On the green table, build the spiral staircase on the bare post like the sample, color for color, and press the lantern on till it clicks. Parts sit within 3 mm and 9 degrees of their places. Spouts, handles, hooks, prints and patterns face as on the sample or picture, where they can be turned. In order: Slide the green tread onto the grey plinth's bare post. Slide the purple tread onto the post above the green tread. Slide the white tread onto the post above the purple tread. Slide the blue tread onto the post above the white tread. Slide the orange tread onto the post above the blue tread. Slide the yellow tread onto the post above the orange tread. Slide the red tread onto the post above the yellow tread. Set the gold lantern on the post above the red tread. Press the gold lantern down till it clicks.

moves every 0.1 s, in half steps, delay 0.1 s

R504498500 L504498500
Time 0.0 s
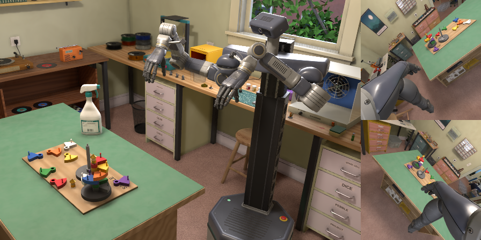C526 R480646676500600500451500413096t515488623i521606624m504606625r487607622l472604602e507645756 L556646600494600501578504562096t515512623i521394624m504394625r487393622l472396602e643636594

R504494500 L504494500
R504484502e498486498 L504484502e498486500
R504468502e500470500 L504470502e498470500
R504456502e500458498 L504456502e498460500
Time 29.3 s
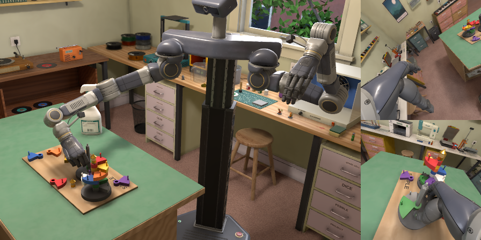C526 R412709577534592519549500413022t515521624i516573625m506544573r490541563l478540556e425653649 L604616546494600500564504577096t515512623i521394624m504394625r487393622l472396602e657633584

R481434491500504500500r500500502l500500502
R486436493500508500500r500500502e488466499
R494444502500514498500t500494500i500505500r500499501l500500502
R503448512500524498500t500486500i500514500r500499501
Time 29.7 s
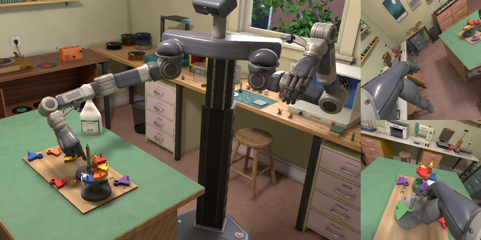C526 R408696575535592518545500411022t515521624i516573625m506544574r490541565l478540558e423647648 L604616546494600500564504577096t515512623i521394624m504394625r487393622l472396602e657633584

R511450517500532500500t500481500i500519500
R517452521500536498500
R517450521500538498500
R517448519500538498500e506490568
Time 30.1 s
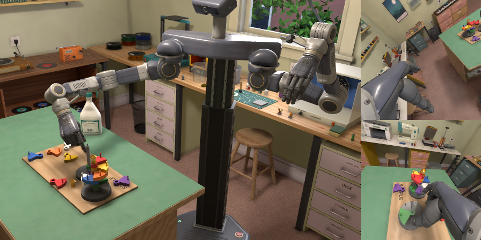C526 R411685578539592509522500402050t515503624i515592625m506544574r490540566l478540559e422646662 L604616546494600500564504577096t515512623i521394624m504394625r487393622l472396602e657633584

R517448519500536498500e506484562
R517452519500536498500e511486559
R519454517500536498500e513486555
R521462515500538498500e513488549
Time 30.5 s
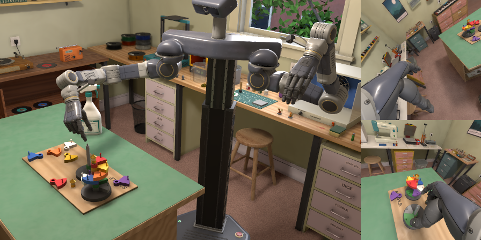C526 R414674581540591498494500400052t515501624i516592625m506544574r490540566l478540559e424644676 L604616546494600500564504577096t515512623i521394624m504394625r487393622l472396602e657633583

R523472511500538498500e515488549
R528480508498536498500e516488543
R532486504498536498500e516488541
R534494502498538498500e514484535
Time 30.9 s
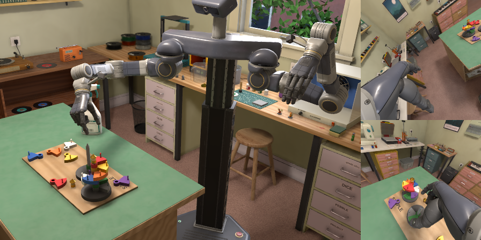C526 R420669583539591486466500406052t515501624i516592625m506544574r490540566l478540559e427641687 L604616546494600500564504577096t515512623i521394624m504394625r487393622l472396602e657633583

R534500500500538498500
R534504498500536498500
R536512496498536498500
R539526492498538498500
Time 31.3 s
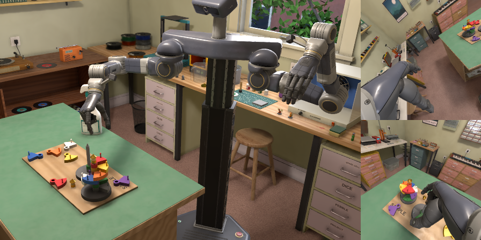C526 R427669582534591475441500419052t515501624i516592625m506544574r490540566l478540559e430637694 L604616546494600500564504577096t515512623i521394624m504394625r487393622l472396602e657633583

R539540488500538498500
R539556482500538498500
R541572478498538498500
R542580474498538500500
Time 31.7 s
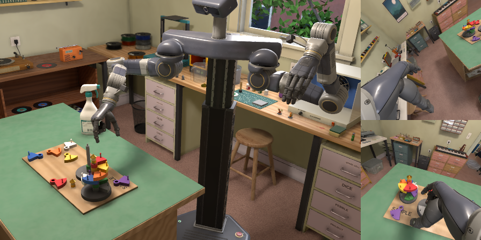C526 R434678579528590467423501436052t515501624i516593625m506544574r490540566l478540559e429639691 L604616546494600500564504577096t515512623i521394624m504394625r487393622l472396602e657633583

R542582472498538500500
R542580474498538500500e512590429
R537576476498534502500e518578431
R527562480498524502500e521560447
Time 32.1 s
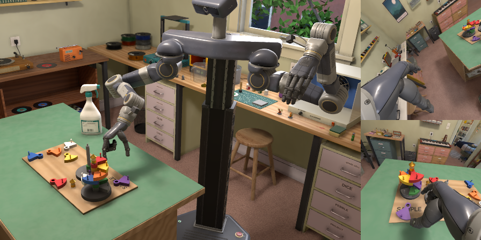C526 R445698572517589458407501463052t515501624i516593625m506544574r490540566l478540559e430659678 L604616546494600500564504577096t515512623i521394624m504394625r487393622l472396602e657633583

R517546483500514500500e516540463
R509528490500508500500e509520477
R502514496e505508490
hold
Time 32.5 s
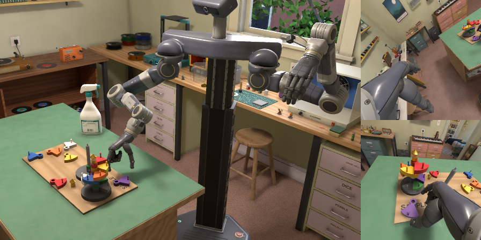C526 R448707568512589456404500473052t515501624i516593625m506544574r490540566l478540559e434669669 L604616546494600500564504577096t515512623i521394624m504394625r487393622l472396602e657633583

hold
R500500502
R500506498
R502516492
R505530486
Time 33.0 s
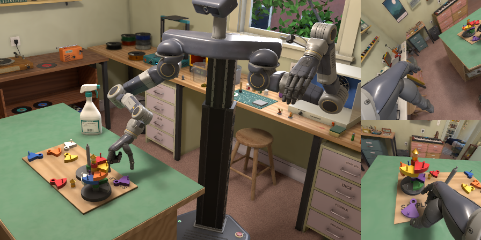C526 R448708568512589456404500473052t515501624i516593625m506544574r490540566l478540559e434669669 L604616546494600500564504577096t515512623i521394624m504394625r487393622l472396602e657633584

R505542482
R505540482
R503530486t500505500i500495500e505510482
R502518492t500506500
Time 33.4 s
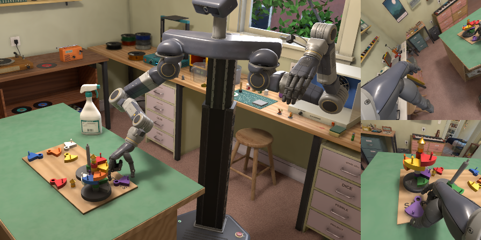C526 R449716564512589456404500473052t515501624i516593625m506544574r490540566l478540559e436673666 L604616546494600500564504577096t515512623i521394624m504394625r487393622l472396602e657633584

R500508498t500506500i500494500
R500502500t500506500i500494500
Rt500505500i500495500
Rt500505500i500495500
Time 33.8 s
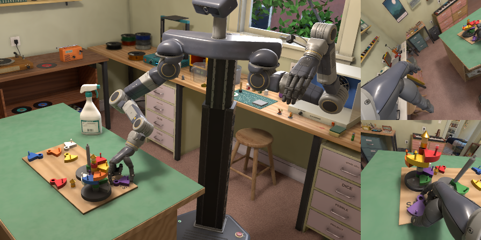C526 R449719562512589456404500473042t515507624i516586625m506544574r490540566l478540559e437674664 L604616546494600500564504577096t515512623i521394624m504394625r487393622l472396602e657633583

Rt500503500
Rt500507500i500492500m500500498r500500498l501500499
Rt501512500i501488500m500500497r500500497l501500497
hold
R500488502t501513499i501488499m500500497r500500497
R500478504500498500500m500500497r500500497l500500498
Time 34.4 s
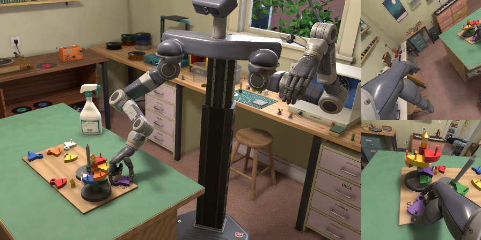C526 R449719562512589456404500473039t515509624i516584626m506544571r490540563l479540557e437674664 L604616546494600500564504577096t515512623i521394624m504394625r487393622l472396602e657633583

R498466508500494500500m500500497l500500498
R493456512500490500500i500488499m500500497r500500497l500500498
R487446519500480500500m500500497r500500497l500501498e470450532
R480436529500470500500e465428552
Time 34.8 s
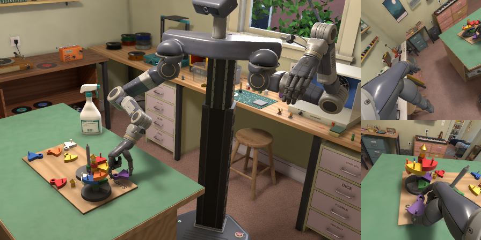C526 R448711564515589457406500467039t515509624i515584625m506544567r490540560l479540554e435671666 L604616546494600500564504577096t515512623i521394624m504394625r487393622l472396602e657633583

R478430535500464500500m500500497r500501497l500501498e468416562
R478428535500462500500e474408565
R480426535500462500500e480396561
R480428535500464498500m500501498r499501499l500501499e489386557
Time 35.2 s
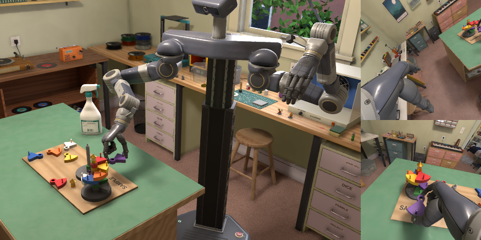C526 R444695571525589463418500443039t515509624i515584625m506544564r490541557l478541552e428653679 L604616546494600500564504577096t515512623i521394624m504394625r487393622l472396602e657633584

R480432533500464498500
R478438531500462498500
R476450527500462498500t500512499r500502499l500500499
R473462524500464500500
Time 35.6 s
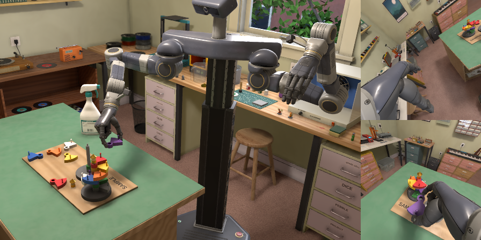C526 R439681578535589472437500422040t515509624i515584625m506545563r490542556l478542551e427628690 L604616546494600500564504577096t515512623i521394624m504394625r487393622l472396602e657633583

R473480520500464500500
R473492516498462498500
R469496512498460498500
R467498508500462500500
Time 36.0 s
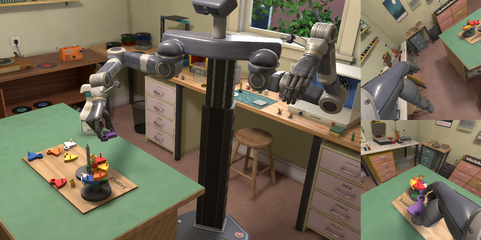C526 R433677582542589482461500408040t515509624i515584625m506545563r490543556l478542551e429628694 L604616546494600500564504577096t515512623i521394624m504394625r487393622l472396602e657633583

R468500504500462500500
R466500502500462500500e483524457
R464498500500462500500e479510449
R462498500500462500500e479506445
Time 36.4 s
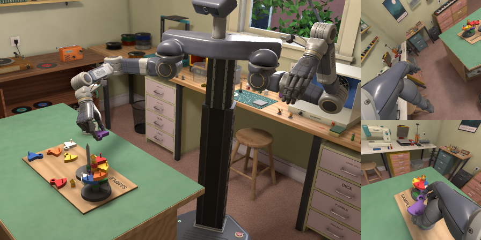C526 R425677583545589495488500401040t515509624i515584625m506545563r490543556l478542551e427636687 L604616546494600500564504577096t515512623i521394624m504394625r487393622l472396602e657633583

R462500500500462502500e479500441
R462500498500464502500
R464500498500466502500
R468500500500468500500
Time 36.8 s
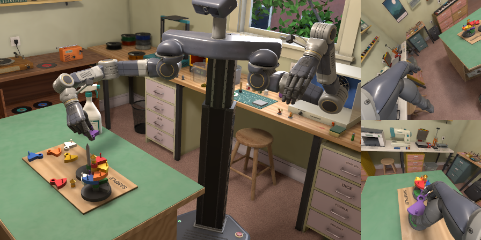C526 R416677583545589508517500401040t515509624i515584625m506545563r490543556l478542551e422637674 L604616546494600500564504577096t515512623i521394624m504394625r487393622l472396602e657633583

R478508501500476500500
R486514501500486500500
R494514502
R500510502500498502500
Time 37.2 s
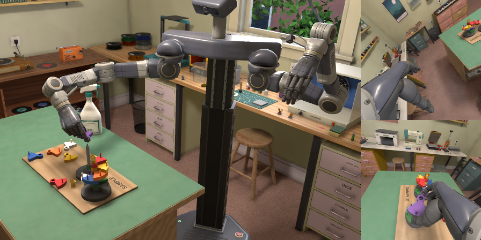C526 R411679583544589514532500405040t515509624i515584625m506545563r490543556l478542551e420637664 L604616546494600500564504577096t515512623i521394624m504394625r487393622l472396602e657633583

hold
R502500502
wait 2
R500506500
R500514500500498500500
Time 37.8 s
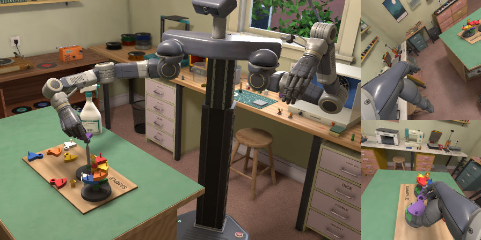C526 R411681583543589514532500405040t515509624i515584625m506545563r490543556l478542551e420637663 L604616546494600500564504577096t515512623i521394624m504394625r487393622l472396602e657633583

R502520502
R502524502t499512499
R502534502e500508494
R502546502
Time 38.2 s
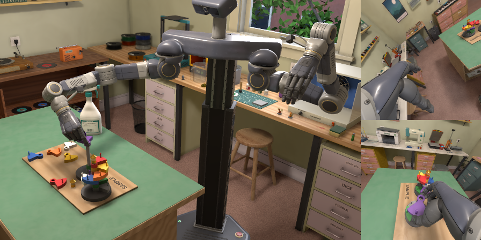C526 R411685583543589515533500406040t515509624i515584625m506545563r490543556l478542551e421640662 L604616546494600500564504577096t515512623i521394624m504394625r487393622l472396602e657633583

R500566502
R500580502
R500574502
R502556502e505520488
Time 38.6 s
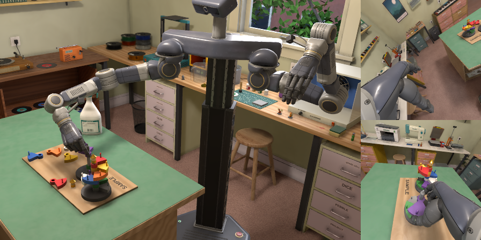C526 R411699583543589515533500406040t514509624i515584625m506545563r490543556l478542551e422646661 L604616546494600500564504577096t515512623i521394624m504394625r487393622l472396602e657633584

R502532502e501510490
R502514502t501509500i501491500
R502504502t500503500i500497500
R500502502t500499500i500501500
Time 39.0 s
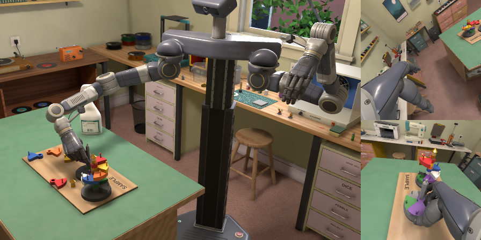C526 R411708583543589515533500406040t514509624i515584625m506545563r490543556l478542551e423650659 L604616546494600500564504577096t515512623i521394624m504394625r487393622l472396602e657633584

Rt500498500i500502500
Rt500497500i500503500
Rt500496500i500504500
Rt501493500i500507500m500499505r500498504l501499504
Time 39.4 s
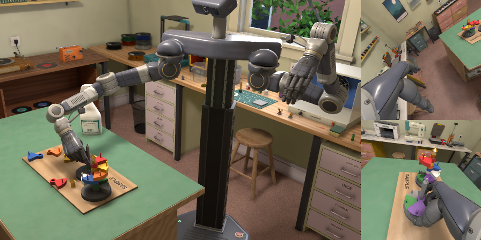C526 R411708583543589515533500406044t514507624i515587625m506545563r490543556l478542551e423650659 L604616546494600500564504577096t515512623i521394624m504394625r487393622l472396602e657633583

Rt501495500i500505500m500498507l500499503
Rm500499508r500498507l501498506
R502494500m500500506l500499503
R496484498m500500505r500500503l500500503
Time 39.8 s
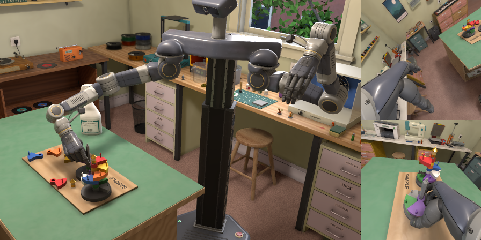C526 R411708583543589515533500406051t515501624i515592625m506543570r490541561l478540555e423650659 L604616546494600500564504577096t515512623i521394624m504394625r487393622l472396602e657633583

R486468497r500500502l500500502
R476448495r500500502
R472438492500502500500r500500502
R476448499500510500500r500500502l501500501
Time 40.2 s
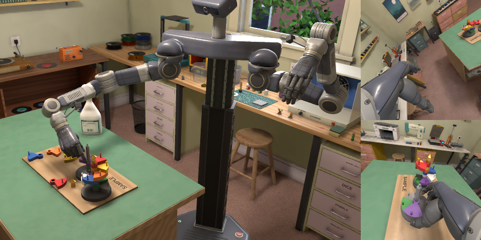C526 R407700581543589515533500406051t515501624i515592625m506543574r490541564l478540558e422647657 L604616546494600500564504577096t515512623i521394624m504394625r487393622l472396602e657633583

R482468507500518500500l501500501e495480520
R487486515500528500500r500499501
R493498522500534500500l500499501
R494502526500538500500
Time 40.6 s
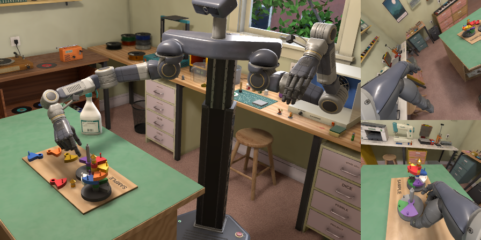C526 R403694583545589508517500401051t515501624i515592625m506543574r490540566l479540559e421643661 L604616546494600500564504577096t515512623i521394624m504394625r487393622l472396602e657633584

R495502524500538500500
R495504524500538500500
R495504524500538500500e518502561
R495504524500538500500e519498557
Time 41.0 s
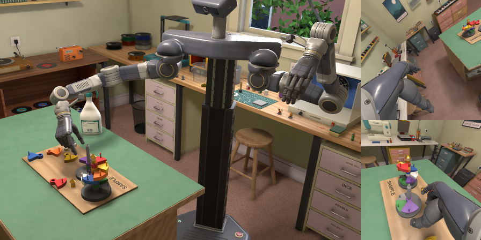C526 R402695587545589495488500401051t515501624i515592625m506543574r490540566l478539560e425645676 L604616546494600500564504577096t515512623i521394624m504394625r487393622l472396602e657633584

R495502524500536500500e521500553
R495502524498536500500e523500551
R495502522500538500500
R497504522500538500500
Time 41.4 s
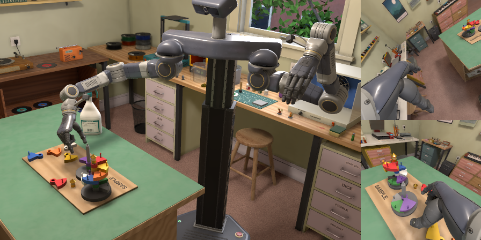C526 R400696592542589482460500408051t515501624i515592625m506543574r490540566l478539560e429645689 L604616546494600500564504577096t515512623i521394624m504394625r487393622l472396602e657633583

R497504524500538500500
R495502524500538500500
R495502522500538500500e516468535
R495504522500538502500e508444529
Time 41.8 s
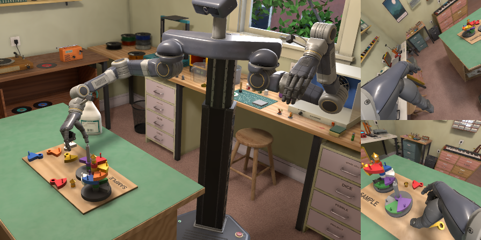C526 R399697596535589471435500424051t515501624i515592625m506543574r490540566l478539560e434643698 L604616546494600500564504577096t515512623i521394624m504394625r487393622l472396602e657633583

R495504522500538500500e499422516
R497504524500538500500e494412504
R497502524500538500500e496422498
R497502522500536500500e500454498
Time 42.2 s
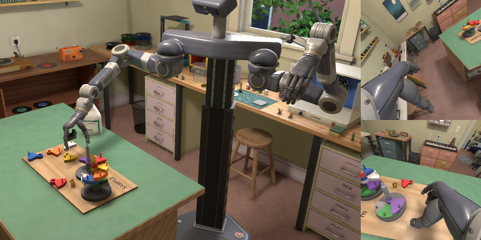C526 R397698600524589462416500446051t515501624i515592625m506543574r490540566l478539560e435627702 L604616546494600500564504577096t515512623i521394624m504394625r487393622l472396602e657633583

R497502520500536498500e500472498
R497502520500538498500e498480494
R495502520500540500500e498490496
R495504522498540502500e498502496
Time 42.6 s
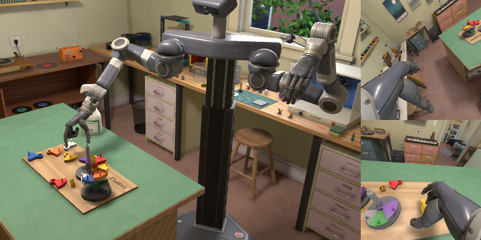C526 R396699604514589457404501471051t515501624i515592625m506543574r490540566l478539560e435619702 L604616546494600500564504577096t515512623i521394624m504394625r487393622l472396602e657633583

R495502522498538502500e500510502
R495500520500538500500e498520500
R495502520500540500500e492512494
R497504520500538500500e489508485
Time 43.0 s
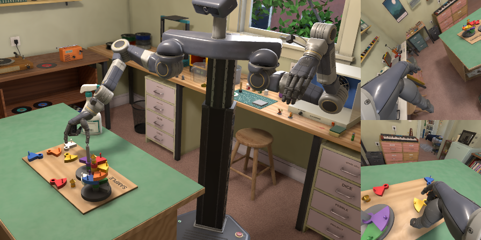C526 R394699609500589455400500500051t515501624i515592625m506543574r490540566l478539560e435621702 L604616546494600500564504577096t515512623i521394624m504394625r487393622l472396602e657633583

R497504520500538500500e489512487
R495502520500538500500e489520485
R497502520500538500500
R497504520500538500500
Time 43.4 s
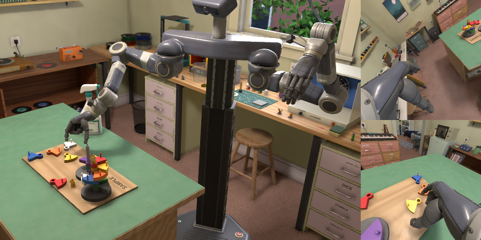C526 R392700613487589457404500529051t515501624i515592625m506543574r490540566l478539560e433624699 L604616546494600500564504577096t515512623i521394624m504394625r487393622l472396602e657633583

R495504520500538500500
R497504518500538500500e484518473
R497504518500538500500
R495504518500536500500e489532475
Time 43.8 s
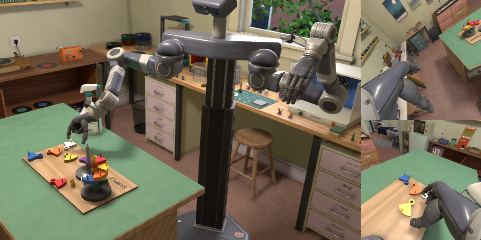C526 R391701617475589462417500555051t515501624i515592625m506543574r490540566l478539560e430630695 L604616546494600500564504577096t515512623i521394624m504394625r487393622l472396602e657633583

R495504520500538500500e493542478
R497502520502538500500e492536473
R495502518502538500500e488522471
R495504518500538500500e490520471
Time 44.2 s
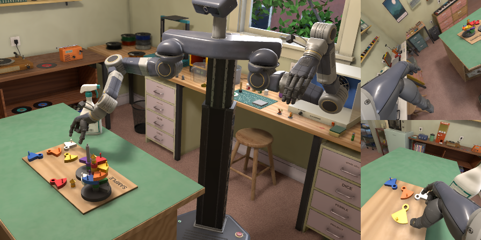C526 R390702621465589471436500577051t515501624i515592625m506543574r490540566l478539560e428637690 L604616546494600500564504577096t515512623i521394624m504394625r487393622l472396602e657633583

R495504518500538500500e492522473
R495504518500538500500e493522476
R495504518500536500500e494520472
R495502518500536500500e494516472
